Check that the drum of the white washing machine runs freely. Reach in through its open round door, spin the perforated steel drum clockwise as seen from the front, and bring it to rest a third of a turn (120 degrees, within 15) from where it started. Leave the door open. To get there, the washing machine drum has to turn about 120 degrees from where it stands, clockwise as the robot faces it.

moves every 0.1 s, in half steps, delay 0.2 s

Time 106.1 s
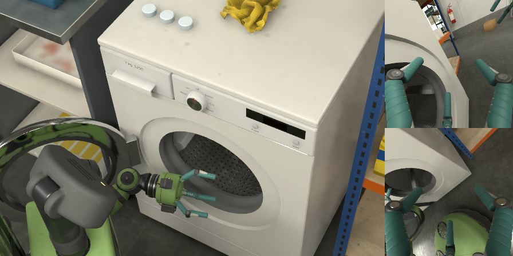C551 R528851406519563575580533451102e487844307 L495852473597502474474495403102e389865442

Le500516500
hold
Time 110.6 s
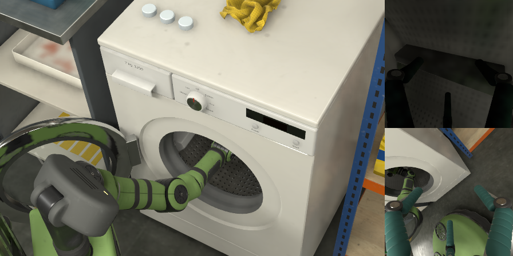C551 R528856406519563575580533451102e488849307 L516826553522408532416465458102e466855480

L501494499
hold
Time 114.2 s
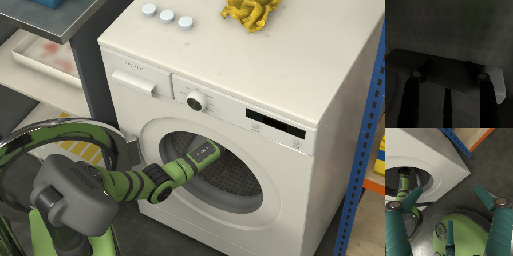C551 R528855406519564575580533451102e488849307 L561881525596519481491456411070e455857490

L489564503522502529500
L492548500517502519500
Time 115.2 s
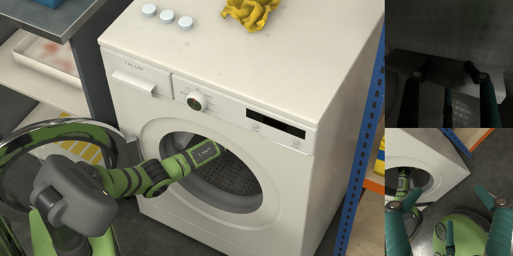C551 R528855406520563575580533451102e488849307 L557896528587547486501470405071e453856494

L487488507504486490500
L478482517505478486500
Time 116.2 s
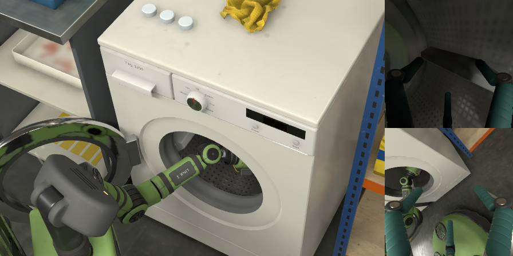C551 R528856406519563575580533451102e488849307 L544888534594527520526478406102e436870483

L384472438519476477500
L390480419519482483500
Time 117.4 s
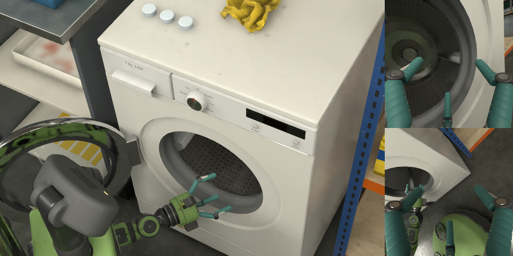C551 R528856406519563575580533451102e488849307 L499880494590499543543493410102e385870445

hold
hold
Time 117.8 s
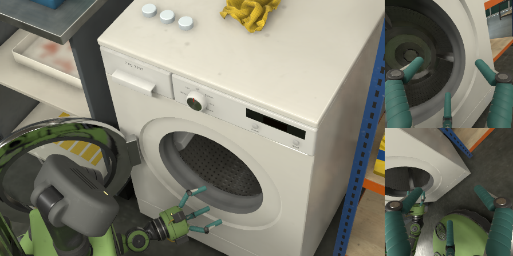C551 R528856406519563575580533451102e488849307 L493880485590497543542495410102e376865444

hold
hold
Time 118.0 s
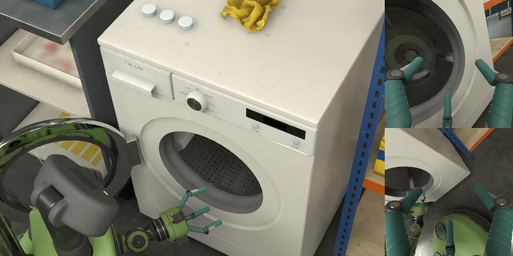C551 R528856406519563575580533451102e488849307 L493880485591497542542495409102e376865444

L501502499
hold
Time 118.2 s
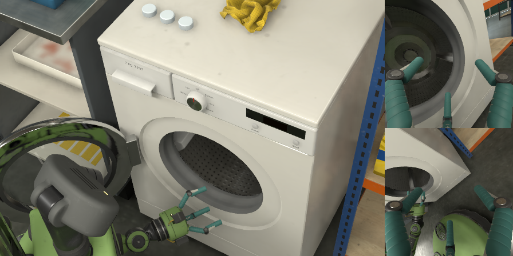C551 R528856406519563575580533451102e488849307 L493880485591497542542495409102e376865444

hold
hold
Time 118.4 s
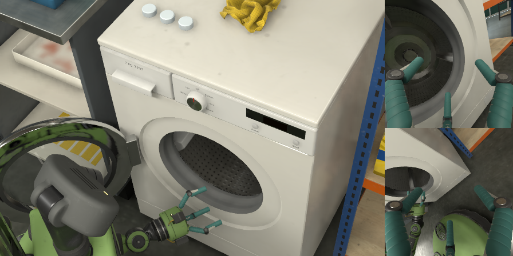C551 R528856406519563575580533451102e488849307 L493880485591497542542495409102e376865444

hold
hold
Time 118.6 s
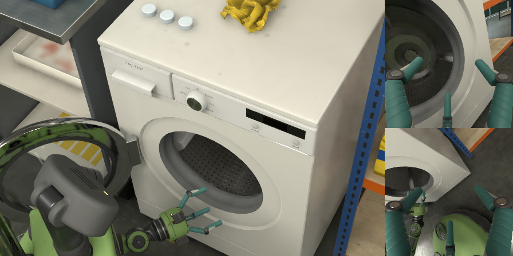C551 R528856406519564575580533451102e488849307 L494880485591497542542495409102e376865444

done
